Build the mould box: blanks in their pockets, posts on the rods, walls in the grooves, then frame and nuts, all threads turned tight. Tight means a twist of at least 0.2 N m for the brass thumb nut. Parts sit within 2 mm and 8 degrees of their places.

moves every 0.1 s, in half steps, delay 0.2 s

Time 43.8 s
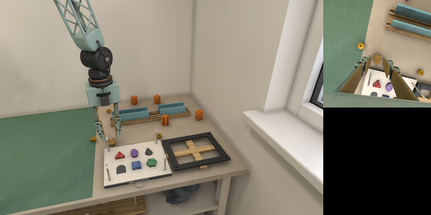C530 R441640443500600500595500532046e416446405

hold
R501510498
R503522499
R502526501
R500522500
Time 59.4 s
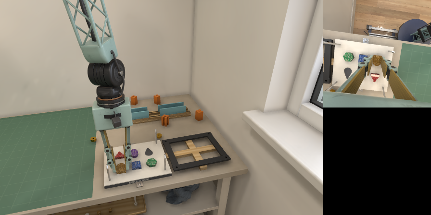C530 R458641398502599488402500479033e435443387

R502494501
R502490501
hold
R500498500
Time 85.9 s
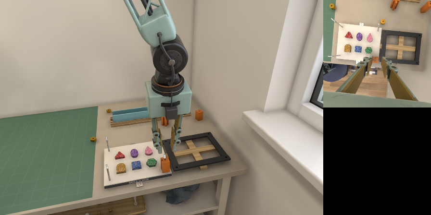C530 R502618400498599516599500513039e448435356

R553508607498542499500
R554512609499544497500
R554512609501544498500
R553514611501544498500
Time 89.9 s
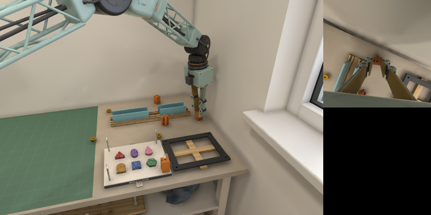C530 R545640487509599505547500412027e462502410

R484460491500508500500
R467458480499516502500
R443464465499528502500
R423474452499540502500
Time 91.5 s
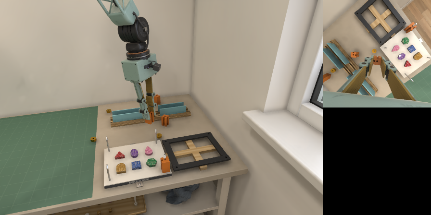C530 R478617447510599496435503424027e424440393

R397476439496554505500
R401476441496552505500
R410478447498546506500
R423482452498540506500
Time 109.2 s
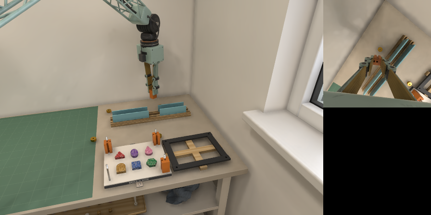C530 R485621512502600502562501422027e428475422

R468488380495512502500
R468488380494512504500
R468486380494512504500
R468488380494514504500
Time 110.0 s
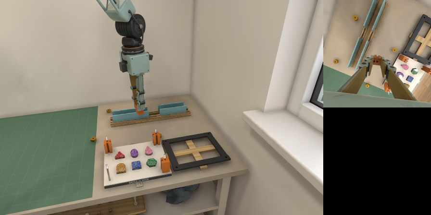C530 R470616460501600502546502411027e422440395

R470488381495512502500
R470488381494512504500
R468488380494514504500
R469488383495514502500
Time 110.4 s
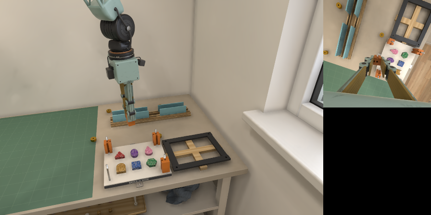C530 R463613434502600503538502408027e419429381

R467488382495512502500
R470490381495512502500
R470490385495512502500
R472494397495510502500
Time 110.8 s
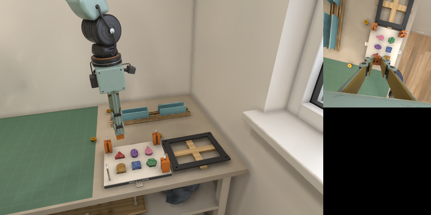C530 R456610408501600502529502404027e417419366

R480508420495508502500
R488522447494506504500
R495532476
R500530494
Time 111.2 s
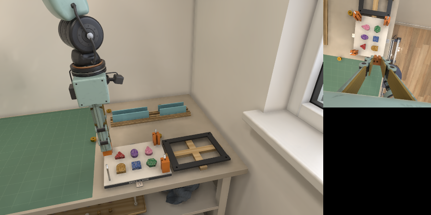C530 R450610387501600502522502402027e417416358

R502518501498500499500
hold
hold
hold
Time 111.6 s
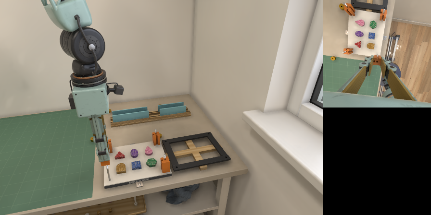C530 R450615385500600500521500402027e421419361

R502508501
R502518501
R502526501
R501530498
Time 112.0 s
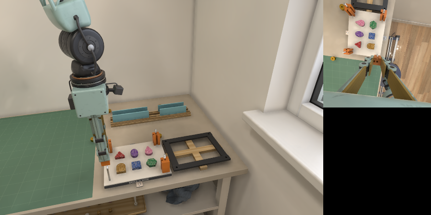C530 R450616385500600500521500402027e422420362

R501542498
R500554500
R500558500
R500556500
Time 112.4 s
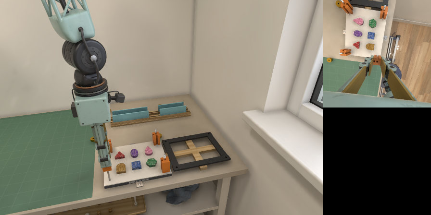C530 R450625385500600500521500402027e429427368

R500542500
R500526500
R500510500
hold
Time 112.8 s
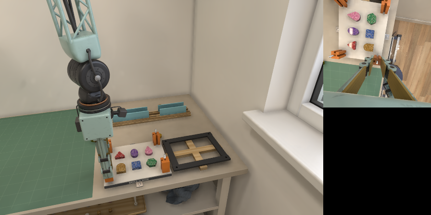C530 R450635385500600500521500402027e436435374

hold
R500502500500500500510
R500502500500500500508
hold
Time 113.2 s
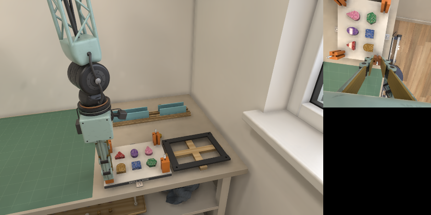C530 R450636385500600500521500402027e436435374

hold
hold
hold
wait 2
R500486500
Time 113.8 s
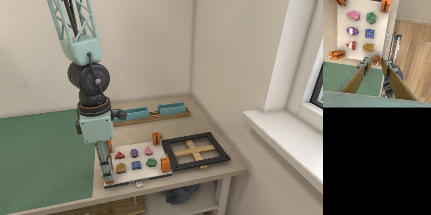C530 R450636385500600500521500402035e436435374

R500468500
R498442499
R501422503
R502422516
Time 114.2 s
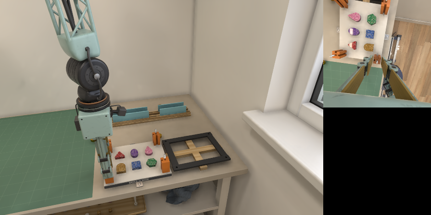C530 R450629385500600500521500402035e431429370

R504438536499502502481
R505468570
R507492596
R509508617500498500500
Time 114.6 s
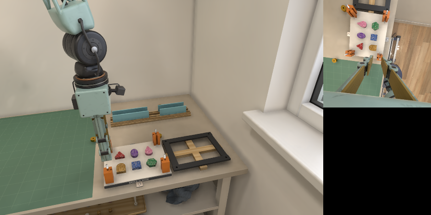C530 R451616393500600500520500402031e420421366

R510512621
R511510624
R511512624
R509512623
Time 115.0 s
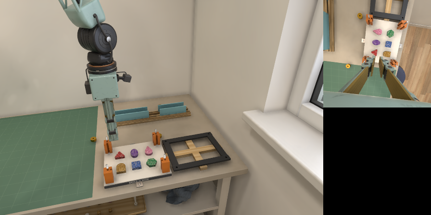C530 R453617419500600498521498402016e418427380

R510512626
R511512624
R511512624
R511514624
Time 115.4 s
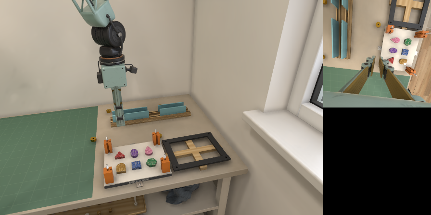C530 R455619445500600498521498402016e417437394

R509514623
R509512617
R508512605
R508520579
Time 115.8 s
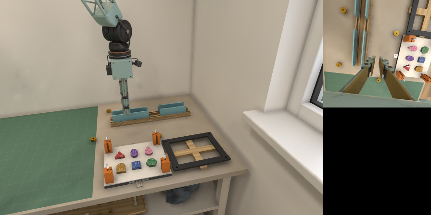C530 R457622471500600498521498402016e417448407

R504530552
R503534525
R501532509
R500520500
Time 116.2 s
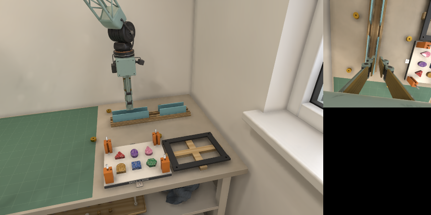C530 R458627483500600498521498402016e417457415

hold
hold
hold
hold
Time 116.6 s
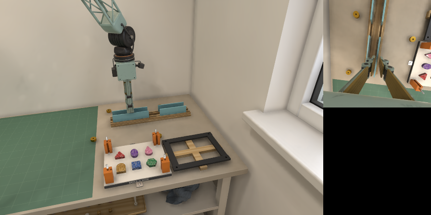C530 R458629483500600500521500402016e418457415

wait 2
R502512501
R501526503
R501540503
R501542503
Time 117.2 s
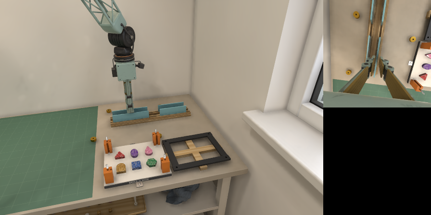C530 R459631484500600500521500402016e419459416

R500538500
R500530500
R500514500
hold
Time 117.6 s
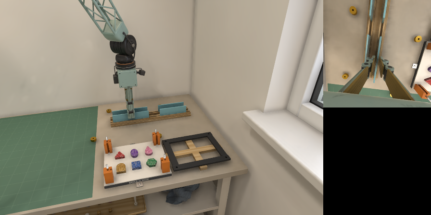C530 R459640484500600500521500402016e420465420

hold
R500500500500502500484
hold
R500500500500500500500
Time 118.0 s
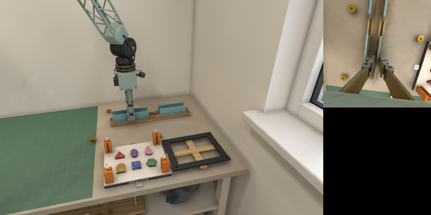C530 R459641484500600500521500402016e420465420

hold
R500500500
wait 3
R500488500
R501474498
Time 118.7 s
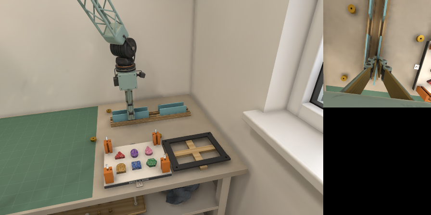C530 R459641484500600500521500402005e421465420

R500456494
R503448484
R505452457
R511464429
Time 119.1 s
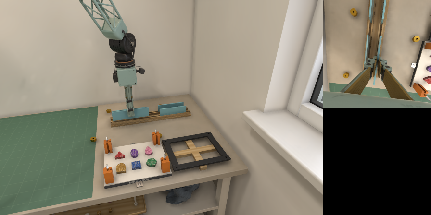C530 R459633482500600500521500402005e419459416

R514466406
R516462396
R516460390
R516462390
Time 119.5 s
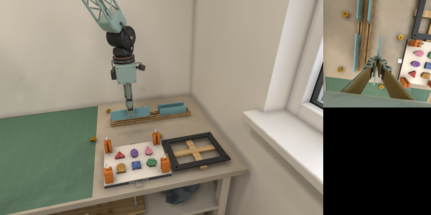C530 R462625464501600502521502402005e420446403

R515462391
R514464395
R511476411
R511492433
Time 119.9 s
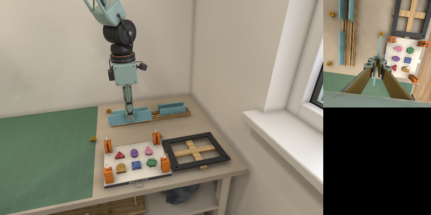C530 R465617440501600502521502402005e422434387

R506522459
R503544482
R502548496
R501532498
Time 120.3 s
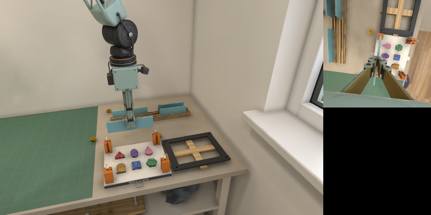C530 R466620430500600501521501402005e425434384

R500514500
hold
hold
R500500500
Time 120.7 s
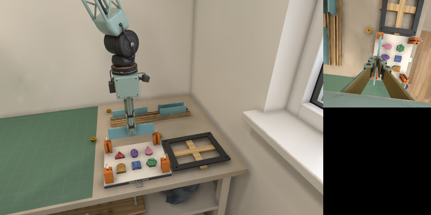C530 R466624430500600500521500402005e427437387

R500502500
R500506500
R500512500
R500516500
R500520500
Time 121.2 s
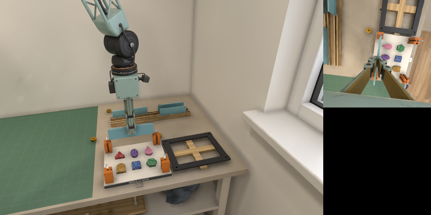C530 R466625430500600500521500402005e428438387

R500528500
R500538500
R500542500
R500540500
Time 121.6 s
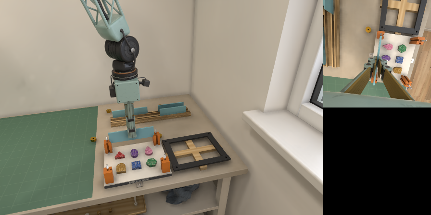C530 R467631430500600500521500402005e431442390

R500528500
R500518500
hold
R500502500
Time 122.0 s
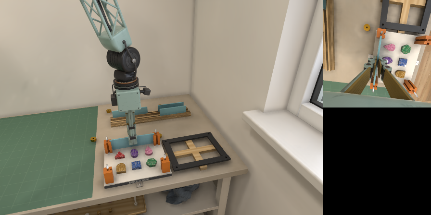C530 R467639430500600500521500402005e433447393

hold
hold
R500502500500500500510
R500502500500500500508
hold
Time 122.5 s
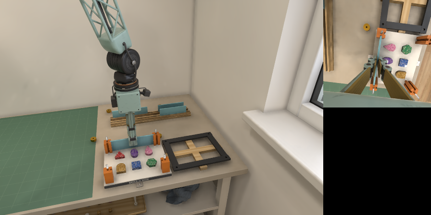C530 R466639430500600500521500402005e433447393

hold
R500498500
hold
hold
hold
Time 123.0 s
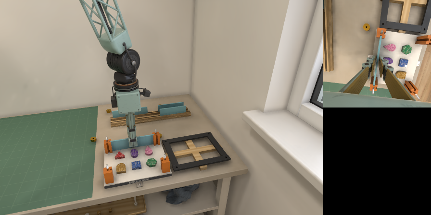C530 R466639430500600500521500402014e433447394

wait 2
R500486500
R500468500
R500444500
R498436506500500500504
R495448526
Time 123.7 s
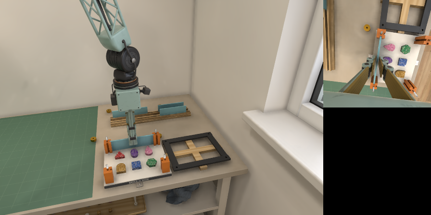C530 R466634430500600500521500402014e431442390

R491474553
R488492586
R484496610
R481498622
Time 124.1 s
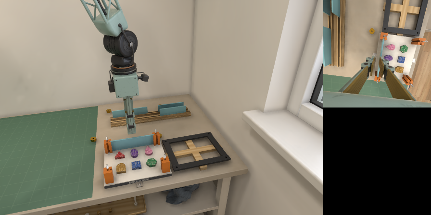C530 R465625438500600500520500402018e425440392

R479498626
R479496628
R479498626
R482498620
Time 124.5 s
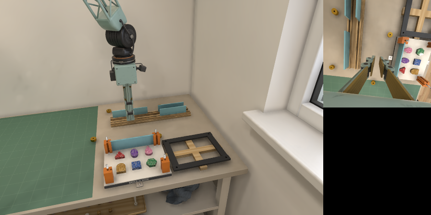C530 R461624464500600498520498402018e419448406

R483500612
R486510585
R492522555
R498530525
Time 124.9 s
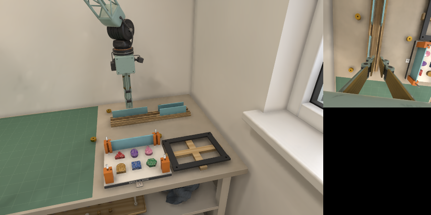C530 R457623489500600498521498402018e415458418

R500532506
R501522498
hold
hold
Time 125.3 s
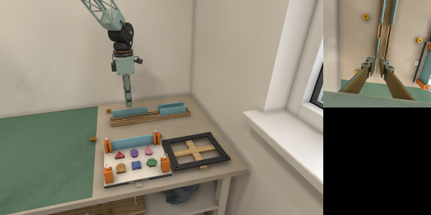C530 R456629494500600499521499402018e415462421

hold
hold
hold
R500500500
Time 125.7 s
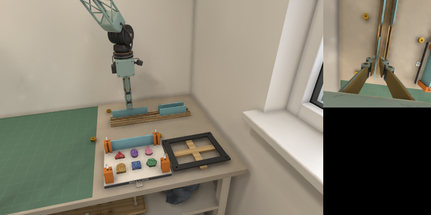C530 R456629494500600500521500402018e415462420

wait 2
R501512503
R501524503
R501540503
R502544501
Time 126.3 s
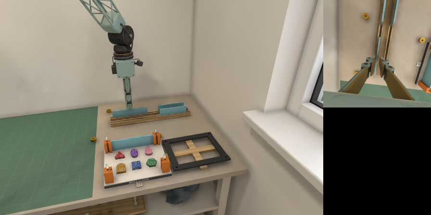C530 R456632495500600500521500402018e416464421

R500540500
R500530500
R500512500
R500506500
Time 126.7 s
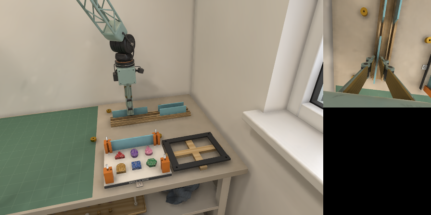C530 R456640495500600500521500402018e418469424

hold
R500500500500500500482
hold
hold
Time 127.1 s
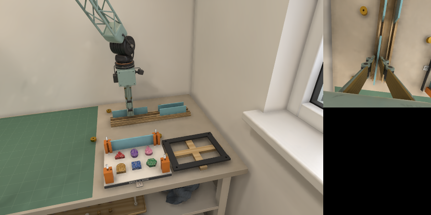C530 R456641495500600500521500402018e418469425

hold
hold
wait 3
R500488500
R501472498
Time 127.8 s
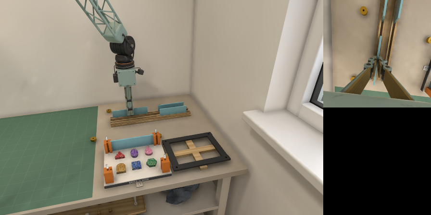C530 R456641495500600500521500402005e418469425

R502454486
R505448467
R512454436
R517466409
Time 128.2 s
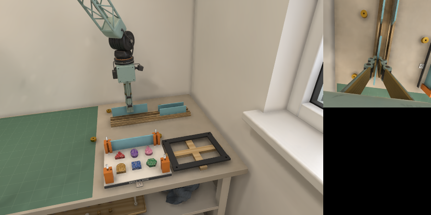C530 R457633491501600501521500402005e417462420

R519474393
R520474387
R521474383495500502500
R520472385
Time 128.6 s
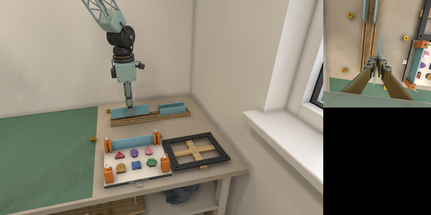C530 R461626469501600502521502402005e420449406

R520472385
R520472385
R521474383
R521474383
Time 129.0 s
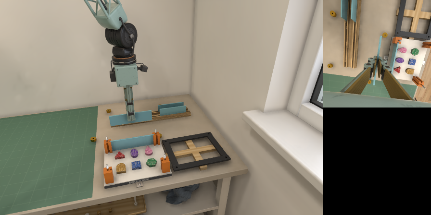C530 R465620444500600502521502402005e423438391

R522474386
R522472386
R522472386
R520476387
